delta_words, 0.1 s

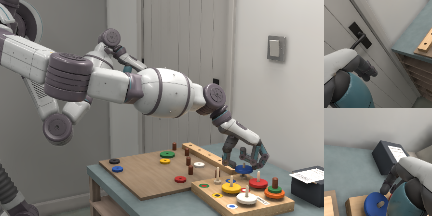R 260 506 1351, -1 100 -1, 96 0 -27, 29, tips 23 24 136, 24 92 136, 9 55 79. L -109 365 1925, 0 100 0, -100 0 -2, 119, tips 21 13 152, 30 -130 154, 6 -130 154. Base. Camera 571, 0 22 97, 100 0 0

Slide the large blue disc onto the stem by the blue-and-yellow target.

R down 15 tipaway 0 close 15t502514496i502487496m500500501 L right 0
